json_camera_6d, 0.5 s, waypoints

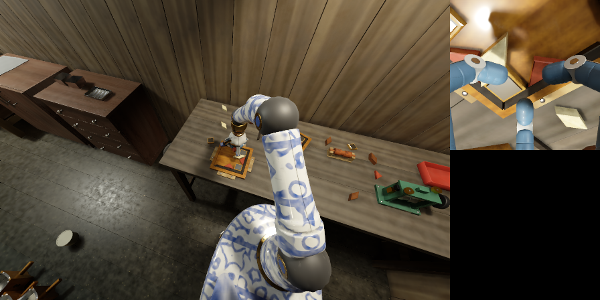R 65 -4 886, 1 55 83, -6 -83 55, 36, tips 0 -26 132, 23 13 132, -23 13 133. Base. Camera 1583, 0 -56 -83
{"arm": {"position": [0.065, -0.004, 0.886], "rotation": [-0.998, 0.052, -0.028, -0.059, -0.831, 0.552], "gripper": 0.036, "thumb": [0.000, -0.026, 0.132], "index": [0.023, 0.013, 0.132], "middle": [-0.023, 0.013, 0.133]}, "base": [0.000, 0.000, 0.000]}

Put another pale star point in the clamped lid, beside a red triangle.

{"arm": {"position": [0.065, -0.004, 0.887], "rotation": [-0.998, 0.053, -0.027, -0.059, -0.831, 0.553], "gripper": 0.036, "thumb": [0.000, -0.026, 0.132], "index": [0.023, 0.013, 0.132], "middle": [-0.023, 0.013, 0.133]}, "base": [0.081, 0.076, 0.002]}
